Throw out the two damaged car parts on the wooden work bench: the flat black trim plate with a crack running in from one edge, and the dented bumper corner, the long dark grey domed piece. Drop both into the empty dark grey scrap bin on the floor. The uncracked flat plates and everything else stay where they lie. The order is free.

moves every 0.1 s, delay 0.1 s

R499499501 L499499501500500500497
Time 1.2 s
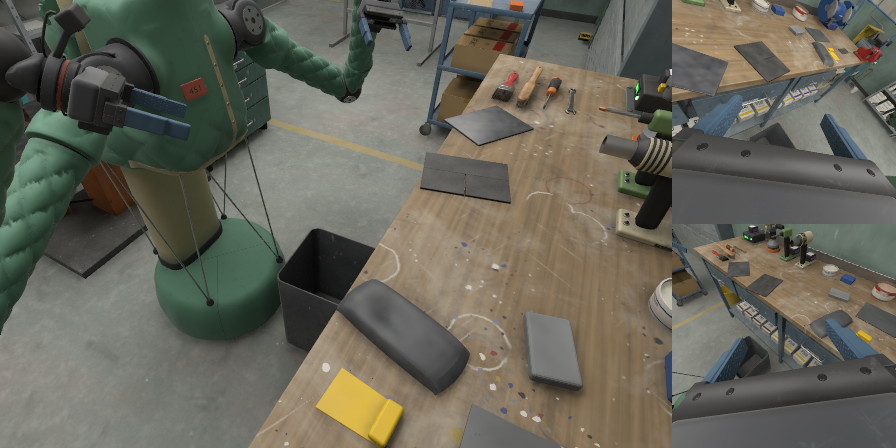C545 R447575376586545523536476410110e340656333 L534599519523546414409478465110e509680632

L503501495501499500500
L509504486504498501492
L515508476507496503500
L520510468508495504494e530474488
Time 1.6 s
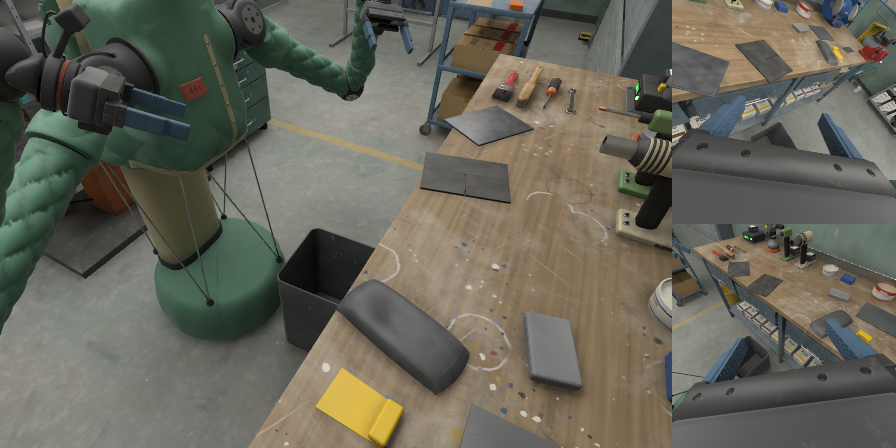C545 R447575376586545523536477410110e340656333 L537601515524549416410479462102e511678632

L523512462510494504500e536476477
L524513459511493503495e538478468
L525513458511493503500e537481460
L524513459511493504494
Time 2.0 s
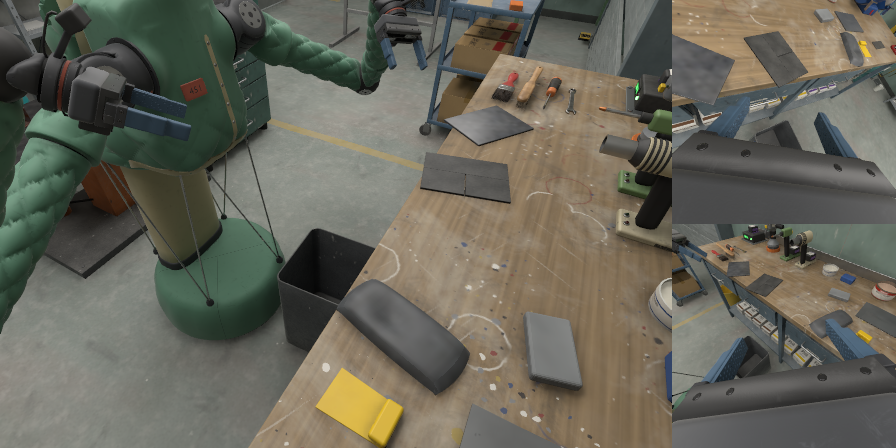C545 R447575376586545523536477410110e340656333 L547607498528563427415480451091e525667623

L524513459510493504500
L525513458511493504494
L525512459511494504500
L525512458511494504494e526474460
